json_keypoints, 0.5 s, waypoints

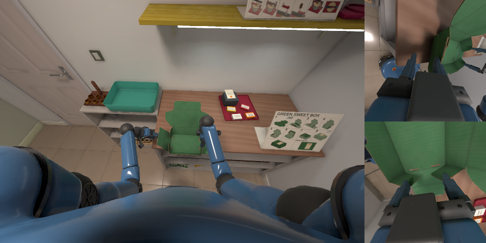R 476 -115 952, 1 -2 -100, 100 -1 1, 87. L 479 215 952, 24 -56 -79, -1 -82 57, 45. Base. Camera 97 5 1735, 55 3 -83, 5 -100 0
{"right": {"points": [475.3, -113.0, 1072.1, 422.5, -114.6, 951.8, 529.8, -115.4, 952.5]}, "left": {"points": [450.4, 282.0, 1047.5, 478.5, 188.4, 970.7, 479.4, 241.4, 933.7]}, "base": [0.0, 0.0, 0.000]}

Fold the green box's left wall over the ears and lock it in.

{"right": {"points": [477.5, -107.9, 1052.7, 445.0, -108.4, 932.7, 509.9, -108.8, 932.7]}, "left": {"points": [452.1, 251.8, 1070.1, 480.2, 160.7, 990.3, 481.0, 215.0, 954.9]}, "base": [-0.2, 0.0, 0.000]}
